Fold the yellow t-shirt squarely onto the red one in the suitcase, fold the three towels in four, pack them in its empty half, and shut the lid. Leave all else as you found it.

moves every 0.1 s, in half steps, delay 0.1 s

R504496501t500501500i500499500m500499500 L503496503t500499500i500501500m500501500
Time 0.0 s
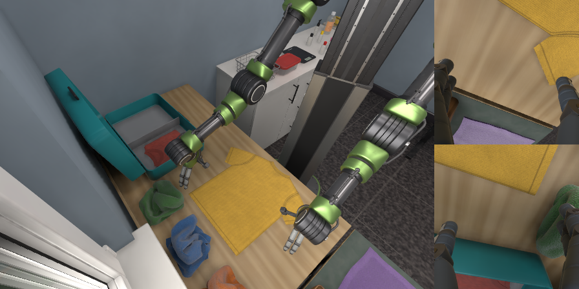C550 R480709385500600500452500412126t500425646i512574647m488574647e533622423 L579709323500600500548500588126t500575645i512426647m488426647e626614361

R507496498500504500500t500503501i500498501m500498501 L507496504500498500500t500497501i500502501m500502501
R513496490500512500500t500507503i500495502m500495502 L510496503500494500500t500493503i500505502m500505502
R524494481500524500500t500502501i500498501m500498501 L519496505500488500500t500497501i500502501m500502501
R534492471500534500500t500512504i500491503m500491503 L526494506500482500500t500488504i500510503m500510503
R542492465500542500500t500500498i500499499m500499499 L532492509500478500500t500500498i500501499m500501499
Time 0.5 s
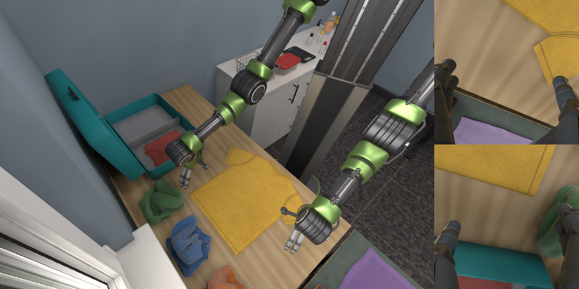C550 R481709383500600500446500416124t500430647i512570648m488570648e533622422 L580709323500600500544500590124t500570647i512429648m488429648e629617363

R546492461500546500500i500499498m500499498 L532492509499476502500t500500498i500501499m500501499
R545494459500548500500t500496497 L533492510499474502500t500503497i500499498m500499498
R543494458500550500500t500501498i500499498m500499498 L532492509500474500500t500499499i500501499m500501499
R545494459500550500500t500503499i500496499m500496499 L532492509500474500500t500497499i500503499m500503499
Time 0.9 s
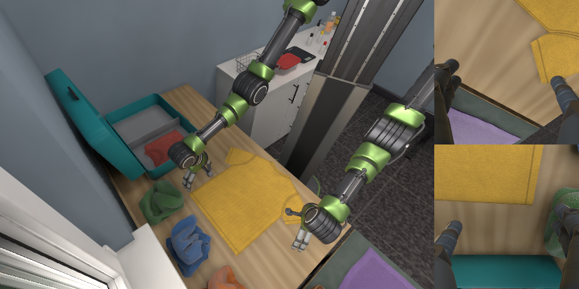C550 R488708377500600500427500432120t500431646i512568647m488568647e535622420 L585708324500600500532500595119t500568646i512432647m488432647e637624368

R548492459500548500500t500504500i500495500m500495500 L533492507500474500500t500496499i500503499m500503499
R549490460500548500500t500505500i500495500m500495500 L532494509500474500500t500496500i500504500m500504500
R549488460500548500500t500505500i500494500m500494500 L532496509500474500500t500495500i500504500m500504500
R548490462498548499500t500505500 L530496507500476500500t500494500i500505500m500505500
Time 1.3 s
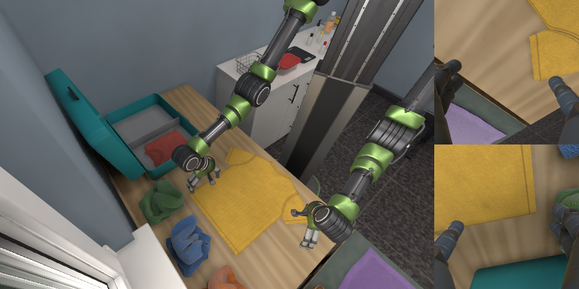C550 R495707370500600501411500454110t500436646i512562646m488562646e538623420 L589707325500600500518500598110t500564645i512436647m488436647e642629371

R546490461498548499500t500505500i500494500m500494500 L530496507500476500500
R546492461498548499500t500505500i500494500m500494500 L530496507500476500500t500495500i500504500m500504500
R546492461500548500500t500505500 L530494507499474502500t500495500i500505500m500505500
R546492461500548500500t500505500i500495500m500495500 L532492509499474502500t500495500i500505500m500505500
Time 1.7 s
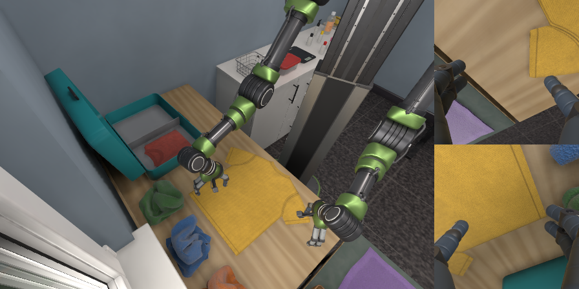C550 R502706364500600501402500479097t500442646i512556646m488556646e542626421 L594706326500600500505500600099t500558645i512441647m488441647e647632375

R545492459500550500500t500505500i500496500m500496500 L532490509500474500500t500495500i500505500m500505500
R546494461500550500500t500505500i500495500m500495500 L532490509500476500500t500495500i500505500m500505500
R546492461500548500500t500502500i500498500m500498500 L532492509502476501500t500495500i500505500m500505500
R546492461499548502500t500511500i500491500m500491500 L533492507500476500500t500495500i500505500m500505500
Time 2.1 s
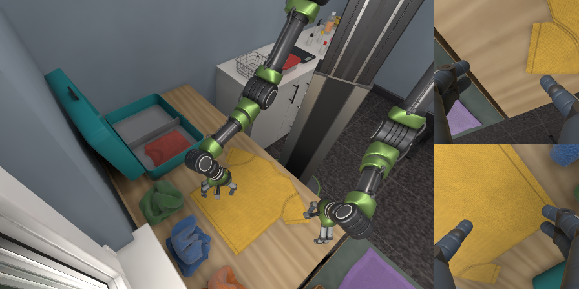C550 R509705357500600501400500506086t500448646i512551646m488551646e546628422 L599705327500600500491500600087t500552645i512447647m488447647e653635379

R546492461497548500500t500504500i500495500m500495500 L532492509500474500500t500495500i500505500m500505500
R545492459497548500500t500505500i500494500m500494500 L532492509500474500500t500495500i500505500m500505500
R545492459498548499500t500503500i500497500m500497500 L532492509500474500500t500495500i500505500m500505500
R545492459500548500500t500513499i500490500m500490500 L532492509500474500500t500495500i500505500m500505500
